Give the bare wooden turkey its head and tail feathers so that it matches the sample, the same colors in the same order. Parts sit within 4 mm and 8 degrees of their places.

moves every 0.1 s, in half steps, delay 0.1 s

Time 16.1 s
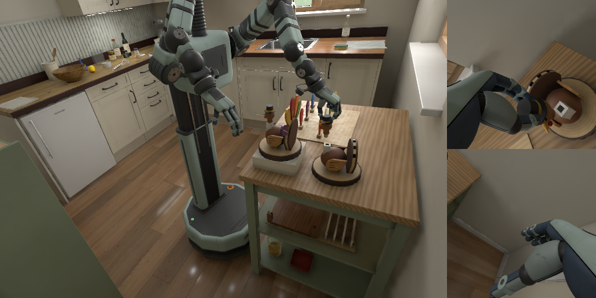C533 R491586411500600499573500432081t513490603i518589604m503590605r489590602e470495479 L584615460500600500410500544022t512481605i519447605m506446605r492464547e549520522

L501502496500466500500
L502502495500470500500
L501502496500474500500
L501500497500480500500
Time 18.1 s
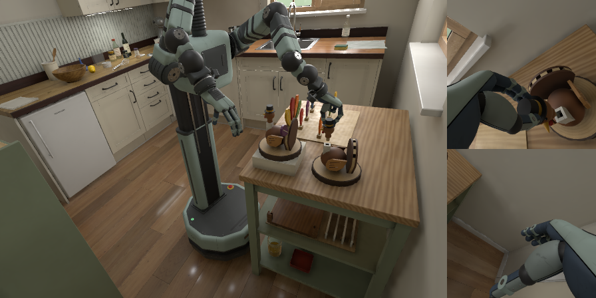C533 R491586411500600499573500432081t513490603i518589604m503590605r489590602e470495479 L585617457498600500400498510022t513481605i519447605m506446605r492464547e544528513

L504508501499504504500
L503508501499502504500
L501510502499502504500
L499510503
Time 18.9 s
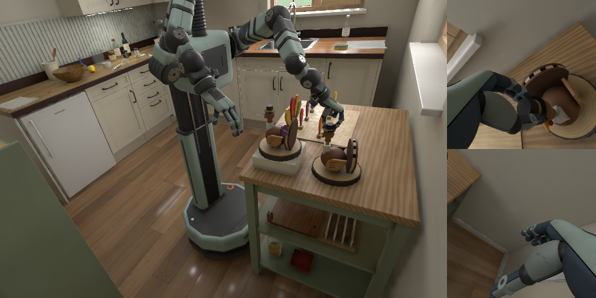C533 R491586411500600499573500432081t513490603i518589604m503590605r489590602e470495479 L586622456494600500401494512022t513481605i520447605m505446605r492464547e546531513

L499510503
L499508503
L499508503
L499508504
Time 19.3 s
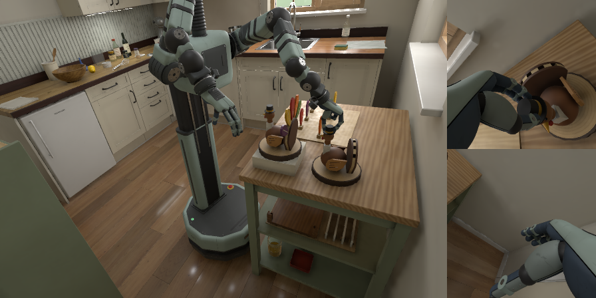C533 R491586411500600499573500432081t513490603i518589604m503590605r489590602e470495479 L586624456494600500401494512022t513481605i520447605m505446605r492464547e546533512

L499508504
L499508503
L499504503
L499498504
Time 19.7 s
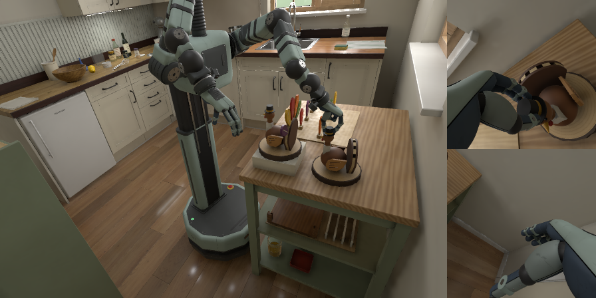C533 R491586411500600499573500432081t513490603i518589604m503590605r489590602e470495479 L586625456494600500401494512022t513481605i520447605m505446605r492464547e546534512

hold
hold
hold
hold
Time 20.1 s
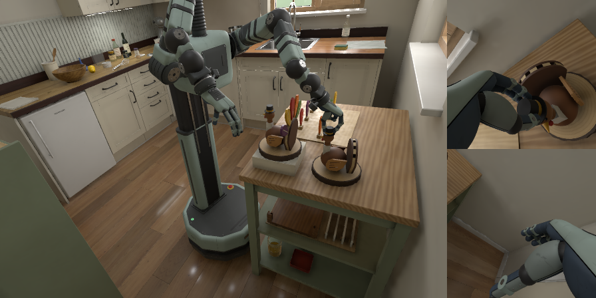C533 R491586411500600499573500432081t513490603i518589604m503590605r489590602e470495479 L586625456494600500401494512022t513481605i520447605m505446605r492464547e546534512

hold
Lt500492498i499503499m500504498
Lt500499500i500501500m500501500
Lt500501500i500499500m500499500
hold
Lt500501500i500499500m500499500
Li500499500m500499500
Lt500504500i500495500m500495500
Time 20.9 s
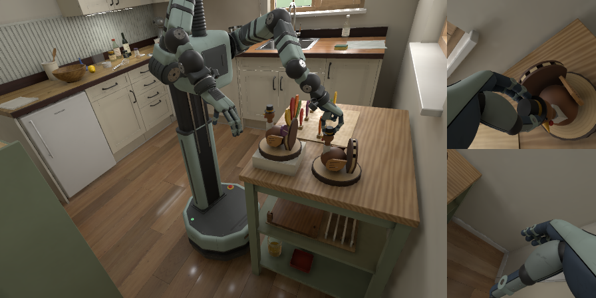C533 R491586411500600499573500432081t513490603i518589604m503590605r489590602e470495479 L586625457494600500401494512026t513483605i520446605m505444605r492464547e546534512

Lt500506500i500490500m500491500r500501503
Lt500507500i500489500m500490500r500501504
Lt500503500r500501504
Lr500501505
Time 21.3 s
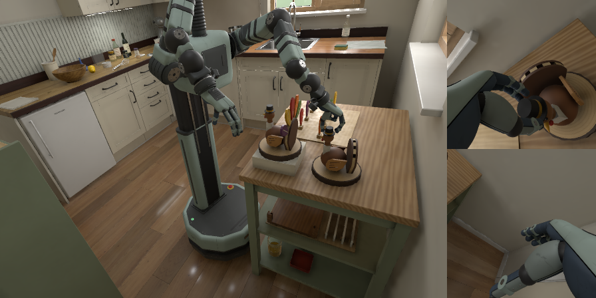C533 R491586411500600499573500432081t513490603i518589604m503590605r489590602e470495479 L586625457494600500401494512042t513489605i520435606m505435606r492465550e546534512

Lr500501505
L499488503
L501466502
L504442505r500500501
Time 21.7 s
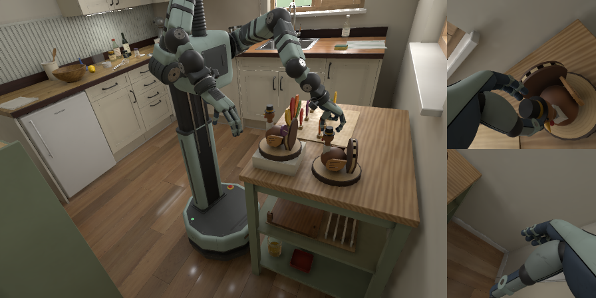C533 R491586411500600499573500432081t513490603i518589604m503590605r489590602e470495479 L586622456494600500401494512043t513489605i520434606m505433605r492466555e546532513

L507420514
L515426535500502500500
L528460566499506498500
L537494591499510498500
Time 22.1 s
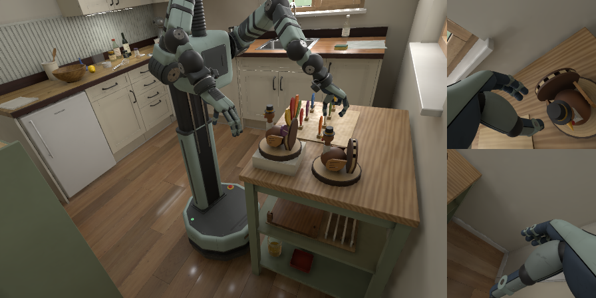C533 R490586411500600499573500432081t513490603i518589604m503590605r489590602e470495479 L589609461494600500401494514043t513489605i520434606m505433605r492466555e546523518

L542510600500510500500
L542516600500510500500
L539518599499510498500
L537518597499510498500
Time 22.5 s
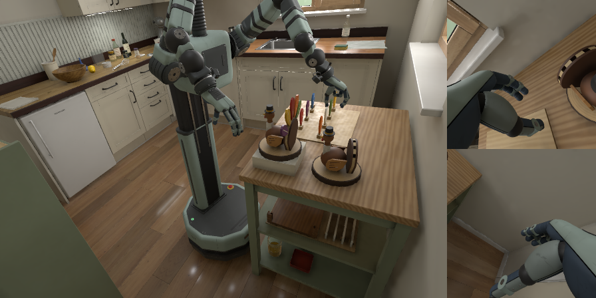C533 R491586411500600499573500432081t513490603i518589604m503590605r489590602e470495479 L598611483495600500402495521043t513489605i520434606m505433605r492466555e556516534

L537518597500508500500
L539518597500508500500
L539520597499510498500
L539520597501510497500
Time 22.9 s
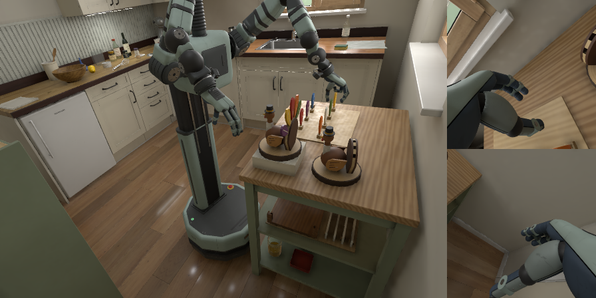C533 R491586411500600499573500432081t513490603i518589604m503590605r489590602e470495479 L607616504496600500404496528043t513489605i520434606m505433605r492466555e564514551

L539520597501510497500
L538518595499508498500e521522590
L536518595500508500500
L537520597500510500500
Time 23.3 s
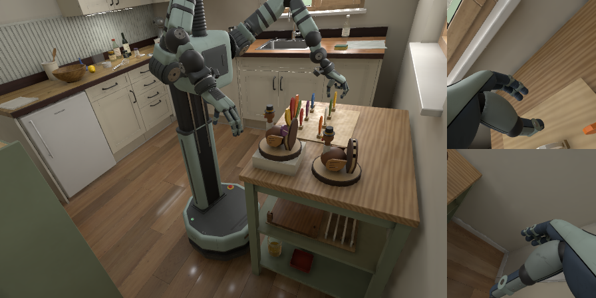C533 R491586411500600499573500432081t513490603i518589604m503590605r489590602e470495479 L616620525497600500406497534043t513489605i520434606m505433605r492466555e569517570

L539518597499510498500
L539518597499510498500
L536518595499510498500
L536520595499508498500
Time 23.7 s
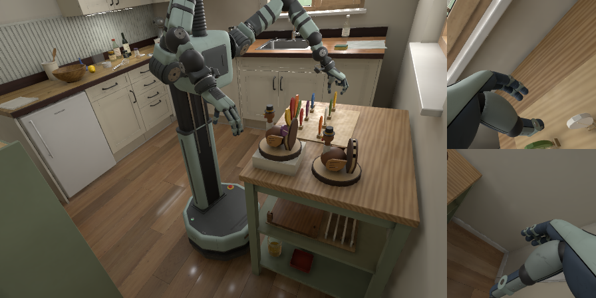C533 R491586412500600499573500432081t513490603i518589604m503590605r489590602e470495479 L625625546498600500409498541043t513489605i520434606m505433605r492466555e570522588

L538518595501508497500
L538518595501510497500
L535518594499510498500
L535518592499508498500
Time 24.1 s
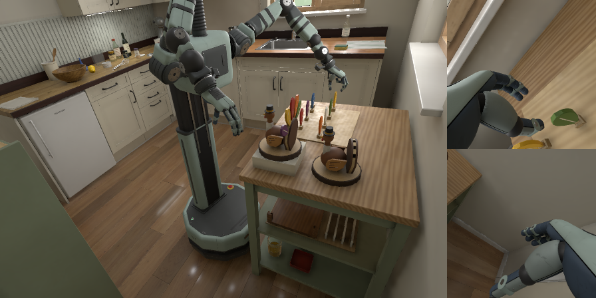C533 R491586411500600499573500432081t513490603i518589604m503590605r489590602e470495479 L634629567499600500412499548043t513489605i520434606m505433605r492466555e569529600

L532516584499508498500
L525512570500506500500
L517508549502504499500
L511504530
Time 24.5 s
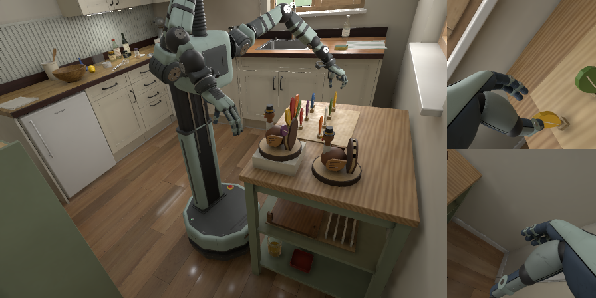C533 R491586412500600499573500432081t513490603i518589604m503590605r489590602e470495479 L641633584500600500415500553043t513489605i520434606m505433605r492466555e569537606

L502498512499502498500e500514511
hold
hold
hold
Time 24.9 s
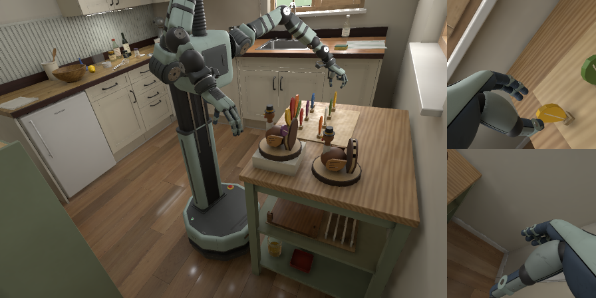C533 R491586411500600499573500432081t513490603i518589604m503590605r489590602e470495478 L642633587500600500416500554043t513489605i520434606m505433605r492466555e569539608

hold
hold
L495498498
L494496496
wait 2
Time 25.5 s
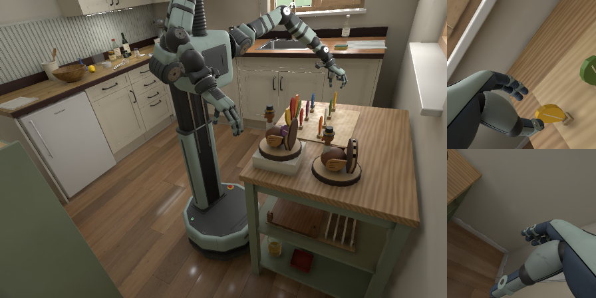C533 R491586411500600499573500432081t513490603i518589604m503590605r489590602e470495479 L642633586500600500416500554043t513489605i520434606m505433605r492466555e569539608

L498502501t500499500i500501500m500501500
L501520502t500496500i500504500m500504500
L502538506t500495500i500505500m500505500
L501550504t500495500i500506500m500505500
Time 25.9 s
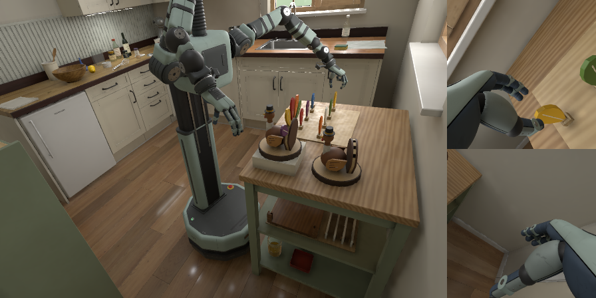C533 R491586411500600499573500432081t513490603i518589604m503590605r489590602e470495479 L642635586500600500416500554041t513488605i520435606m505435605r492466555e569541608

L499552503t500495500i500506500m500506500
L496544501500498500500t500494500i500506500m500506500
L496532501t500494500i500506500m500506500
L496516501t500494500i500506500m500506500
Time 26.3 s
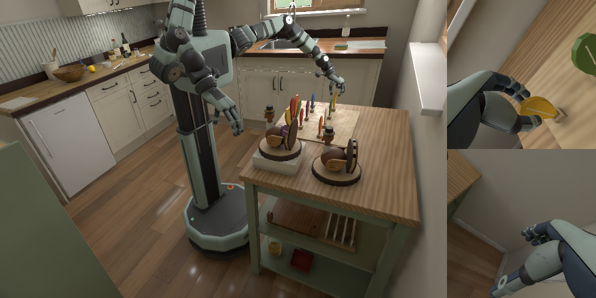C533 R491586412499600499573500432081t513490603i518589604m503590605r489590602e470495479 L643646587500600500415500553028t513482605i520442606m505442606r492466555e571550607

Lt499494500i500506500m500506500
Lt499494500i500506500m500506500
L496496499t500494500i500506500m500506500
Lt500493500i500506500m500506500
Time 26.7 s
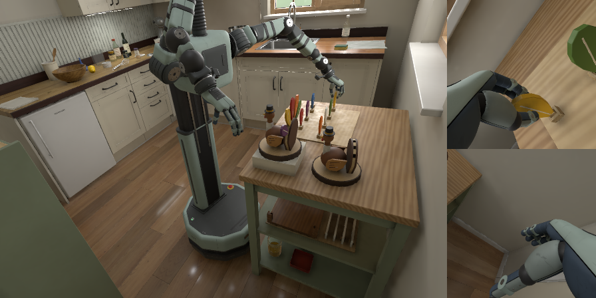C533 R491586411500600499573500432081t513490603i518589604m503590605r489590602e470495478 L643649587500600500415500553014t513475605i520449606m505449606r492466555e572552607

Lt500493499i500507499m500506499
Li499506499m500506499
Lt500494498i499503499m500503499
Lt501488496i498504498m499504498r500500498
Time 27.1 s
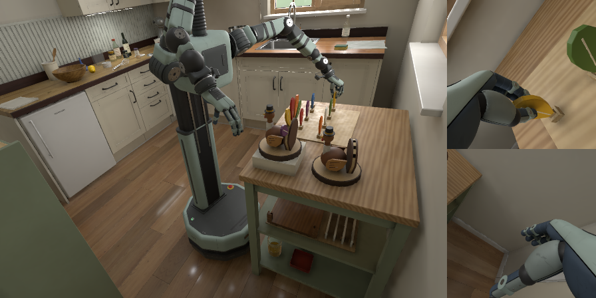C533 R491586411500600499573500432081t513490603i518589604m503590605r489590602e470495479 L643649587500600500415500553005t512471606i521455606m506454606r492466555e572552607

Lt502482493i498506497m499506496
Li498507497r500500497
Li498508497m500508496
L496494499i498509497r500500498
